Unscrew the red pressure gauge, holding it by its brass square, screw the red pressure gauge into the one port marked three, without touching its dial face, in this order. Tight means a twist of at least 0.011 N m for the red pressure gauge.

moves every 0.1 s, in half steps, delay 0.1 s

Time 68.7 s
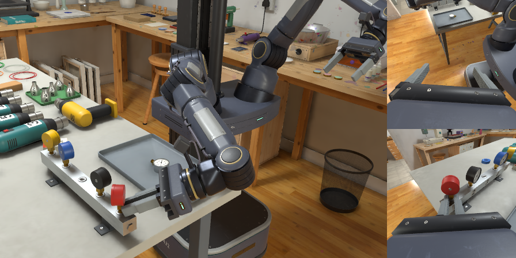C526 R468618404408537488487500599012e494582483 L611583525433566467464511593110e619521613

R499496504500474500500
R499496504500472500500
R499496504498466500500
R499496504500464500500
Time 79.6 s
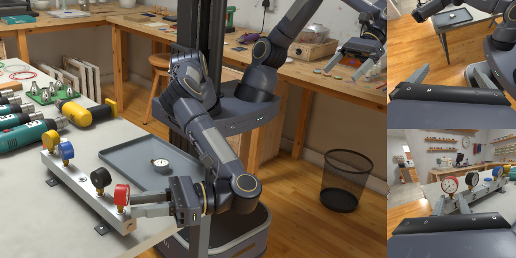C526 R471617405402502483483500598031e496591482 L611583525433566466464511593110e619521613

hold
hold
R498496502
hold
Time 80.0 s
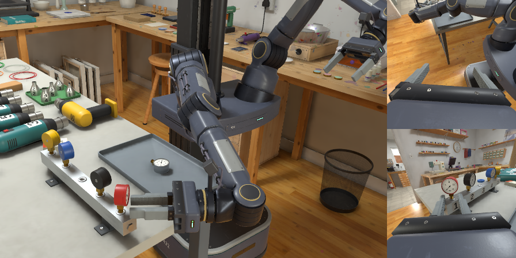C526 R471617405400499492492500600031e506599482 L611583525433566466464511593110e619521613

R496498503
R484498500
R474500500
R474500502
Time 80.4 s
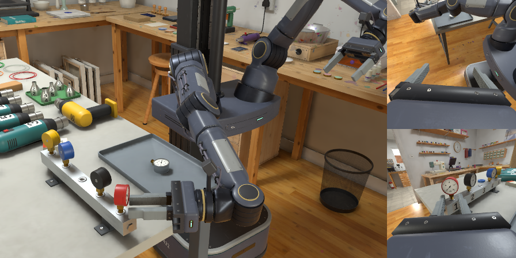C526 R470617404400499491491500600031e505599482 L611583525433566466464511593110e619521613

R484498502
R490496501
R494496503500500500469
hold
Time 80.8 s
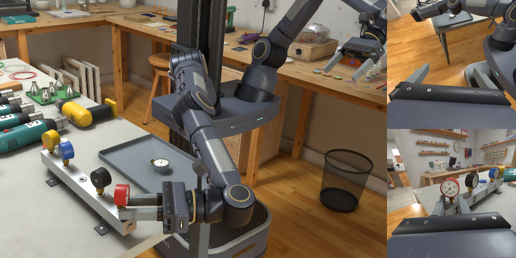C526 R466617404400499491491500600031e502598482 L611583525433566466464511593110e619521613

R499498504
hold
hold
hold
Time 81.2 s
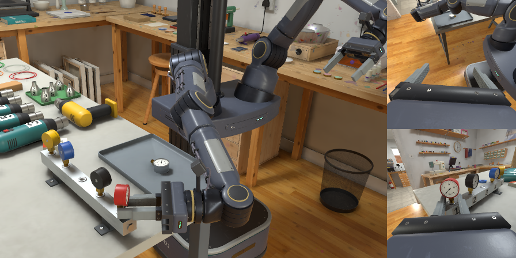C526 R465617404400499491491500600020e502598482 L611583525433566466464511593110e619521613

hold
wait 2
R500496502500498500500
R500496502500494500500
R500496500500488500500
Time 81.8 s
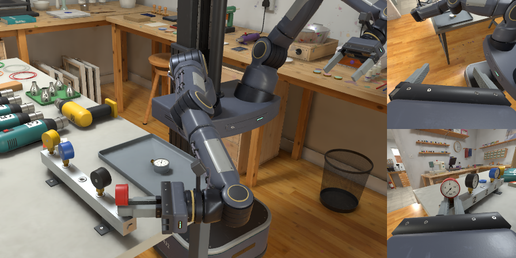C526 R466617404400499491491500600011e501598482 L611583525433566467464511593110e619521613

R500496500500482500500
R500496500500478500500
R500496500500476500500
R500496500500472500500
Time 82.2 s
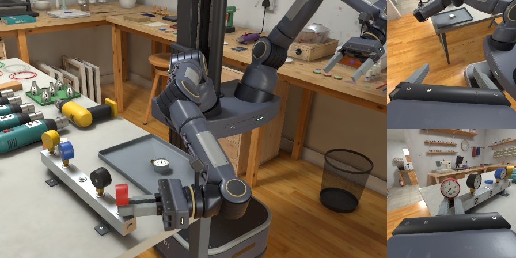C526 R466617404402499479479500598011e491590482 L611583525433566467464511593110e619521613

R500496500500468500500
R500496500500466500500
R500496500500464500500
R500496500500464500500
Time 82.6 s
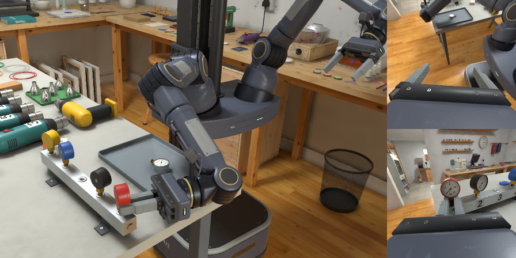C526 R466617404410500457457500590011e479580485 L611583525433566467464511593110e619521613

R500496500500462500500
R502498502500462500500
R502498502500466500500e457474524
R500498502500472500500
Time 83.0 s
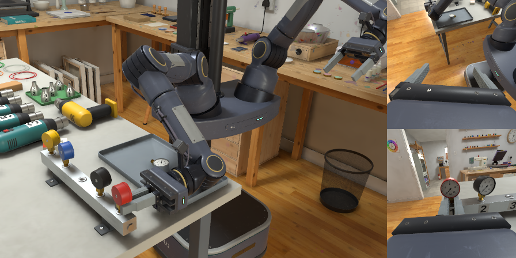C526 R466617403425499434434500575011e469571491 L611583525433566467464511593110e619521613

R500496502500480500500
hold
R500494502
R500494502498500500500
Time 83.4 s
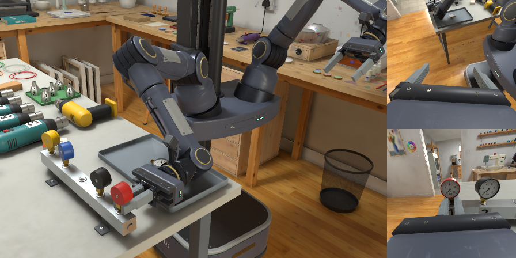C526 R466617403436500423423500564011e464568494 L611583525433566467464511593110e619521613

R500492502
hold
hold
hold
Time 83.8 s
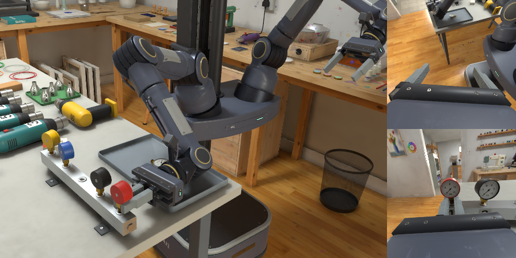C526 R466616403436499423423500564011e464568494 L611583525433566467464511593110e619521613

hold
R500490502
R500484502
R505480505
R512480512
R523484519
